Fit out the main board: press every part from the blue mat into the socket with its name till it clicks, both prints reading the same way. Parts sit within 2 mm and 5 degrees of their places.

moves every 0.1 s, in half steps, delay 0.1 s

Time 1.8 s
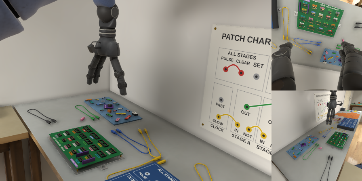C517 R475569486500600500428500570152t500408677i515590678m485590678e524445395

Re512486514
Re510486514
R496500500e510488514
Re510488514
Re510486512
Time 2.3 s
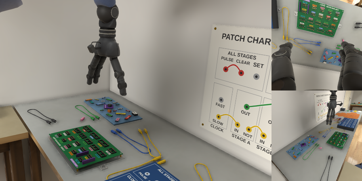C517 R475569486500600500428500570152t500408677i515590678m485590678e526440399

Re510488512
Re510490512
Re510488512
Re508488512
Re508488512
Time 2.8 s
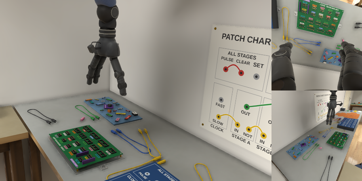C517 R475569486500600500428500570152t500408677i515590678m485590678e527435403

Re508490512
R498496498e508490512
Re508488512
Re506488512
Re506490512
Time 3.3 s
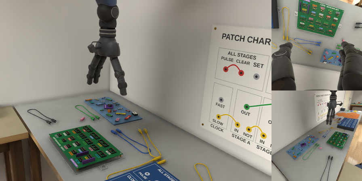C517 R475569486500600500428500570152t500408677i515590678m485590678e529431406

Re504492510
Re504494508
Re504496508
Re504496506
R496496500e504498506
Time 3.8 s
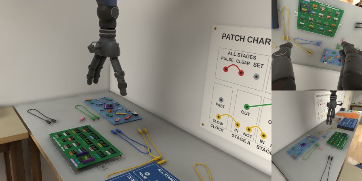C517 R475569486500600500428500570152t500408677i515590678m485590678e529428409

hold
Re502500502
hold
Re502498502
hold
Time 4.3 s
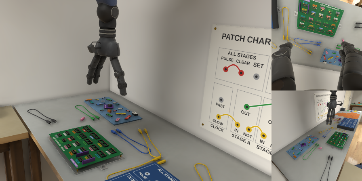C517 R475569486500600500428500570152t500408677i515590678m485590678e530427410

hold
hold
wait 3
R498496498
R502496496 B500500502
R504496494500502498500 B500500504
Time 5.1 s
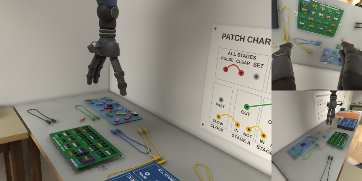C517 R475569486500600500428500570152t500408677i515590678m485590678e530426411

R504498492 B500500505
R506498490500504500500 B500500506
R510498486 B500500508
R513498484500504500500 B500500510
R517496483500504500500 B500500511
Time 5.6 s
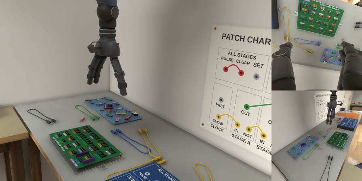C517 R475569485500600500429500570152t500408677i515590678m485590678e531426411

R517496481500506500500 B500500513
R519498477500506500500 B500500514
R521498475498506500500 B500500515
R525498473498506498500e515498472 B500500516
R527498471500508498500e517498467 B500500518
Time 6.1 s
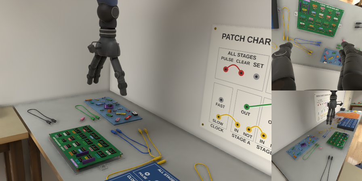C517 R475569485500600500429500570152t500408677i515590678m485590678e533427412

R527498469500508500500e521502463 B500500519
R527496469500508500500 B500500520
R529496467500508500500 B500500521
R531498465500508500500 B500500522
R533498463500508500500 B500500522
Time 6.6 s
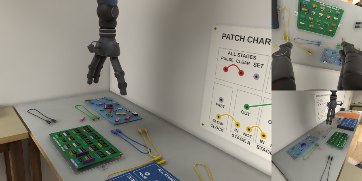C517 R475569486500600500429500570152t500408677i515590678m485590678e535426415

R533498461498510500500e523500457 B500500523
R533498461498510498500 B500500523
R533496463500508498500 B500500524
R535496461500510500500 B500500524
R537498459500510500500e530504447 B500500524
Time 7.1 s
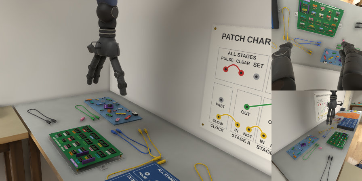C517 R475569486501600500428500570152t500408677i515590678m485590678e538426418

R537498457500510500500e528502447 B500500525
R535498459500510500500e528504447 B500500525
R535498461498510498500 B500500525
R537496461498510498500 B500500525
R535496461500510500500 B500500524
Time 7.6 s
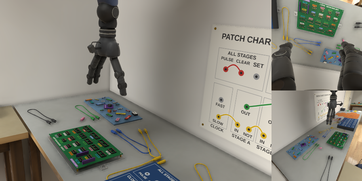C517 R475569486500600500429500570152t500408677i515590678m485590678e541427421

R535498461500508500500 B500500524
R535498459500508500500e526506449 B500500524
R533498461500510500500 B500500523
R531498463500510500500 B500500522
R529498465498508498500 B500500521
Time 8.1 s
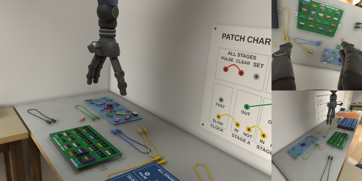C517 R475569486500600500428500570152t500408677i515590678m485590678e544428423

R529496467498508498500 B500500520
R529496469500508500500e522506453 B500500520
R527498469500508500500 B500500519
R525498471500506498500 B500500518
R523496473500506498500 B500500516
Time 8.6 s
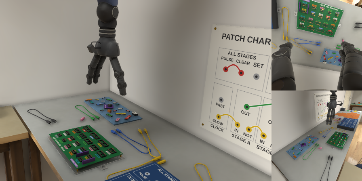C517 R475569486500600500429500570152t500408677i515590678m485590678e546429425

R521496475500506500500 B500500515
R519498477500506500500 B500500514
R519498479500506500500 B500500513
R515498480 B500500511
R513498482500504500500 B500500510
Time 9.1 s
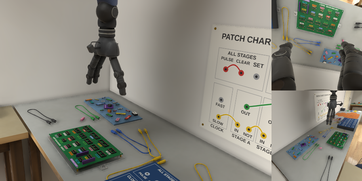C517 R475569486500600500429500570152t500408677i515590678m485590678e548432425

R510498486e507500480 B500500508
R508496488498502498500e506498486 B500500507
R504496490e506506490 B500500505
R502498494500502500500e506506488 B500500503
R500498496e506504488 B500500502
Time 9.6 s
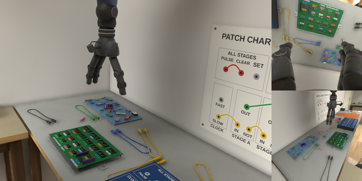C517 R475569486501600500428501569152t500408677i515590678m485590678e548432426

hold
hold
hold
hold
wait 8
R500502504500498500500t500507500i500493500m500493500e506518496
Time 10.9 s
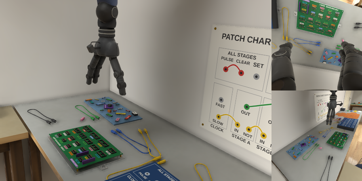C517 R475569486500600500428500570152t500408677i515590678m485590678e548432426

R504510512502496500500t500512500i500488500m500488500e510530494
R509522522502494500500t500511500i500489500m500489500e508542502
R513530532500494500500t500509499i500490499m500490499e510554506
R513534538500494500500t500507499i500489499m500489499e510566508
R515534539502492500500t500506500i500489500m500489500e510568502
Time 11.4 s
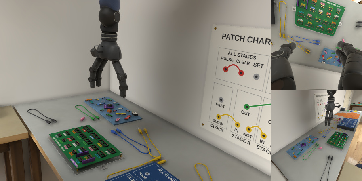C517 R477574491500600500426500567133t500421677i515577678m485577678e549440428

R515534539502492500500t500506500i500488500m500488500e504550508
R517534537502492498500t500507500i500487500m500487500
R515532539502492498500t500508500i500488500m500488500
R513532538502492500500t500508500i500488500m500488500
R513532538502492500500t500509500i500488499m500488499
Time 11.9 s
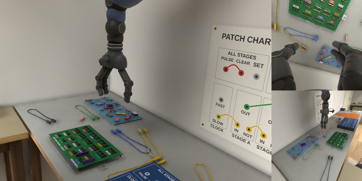C517 R482584502500600500421500561104t500432677i515558678m485558678e549451433

R517532541502492500500t500509500i500488495m500488495e493532518
R517534541500492500500t500510500i500488489m500488489e498544514
R515534539500492500500t500510500i500487484m500487484
R515532539502492498500t500509500i500489487m500489487
R515532541502492498500t500511493i500490493m500490493
